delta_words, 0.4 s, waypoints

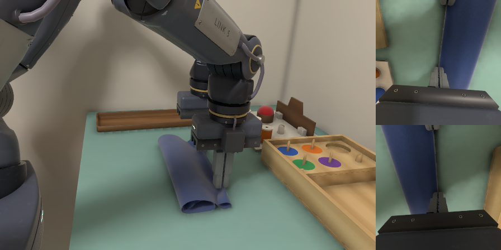R 73 303 490, -1 100 0, 98 1 22, 2. L 44 303 632, -1 100 0, -97 -1 -22, 2. Base. Camera 323, 2 37 93, 100 -4 0

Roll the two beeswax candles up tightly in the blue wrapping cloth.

R right 4 up 4 away 2 tipaway 0 open 21 L right 4 up 4 away 2 tipaway 0 open 20 B500500500
